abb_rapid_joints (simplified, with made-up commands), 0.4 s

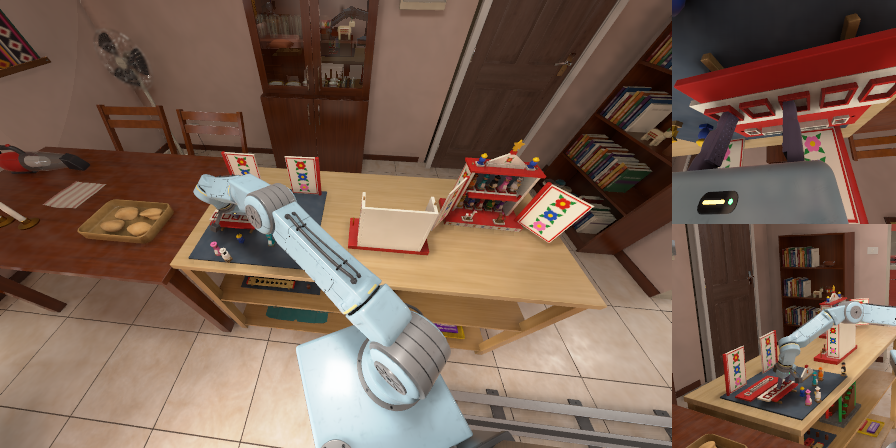R joints -26 70 13 46 -50 68 51, 720 331 56, 28 -13 -95, 42 91 0, 55. Torso joints 526. Base. Head -19 49. Camera 14 159 710, 62 -21 -76, -32 -95 0
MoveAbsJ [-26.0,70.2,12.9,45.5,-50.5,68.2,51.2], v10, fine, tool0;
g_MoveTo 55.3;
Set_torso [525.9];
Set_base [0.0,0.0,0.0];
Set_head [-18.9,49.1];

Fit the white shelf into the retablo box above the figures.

MoveAbsJ [-25.1,69.8,15.6,45.5,-53.5,69.5,51.5], v30, fine, tool0;
g_MoveTo 46.3;
Set_base [-0.1,-0.1,0.0];
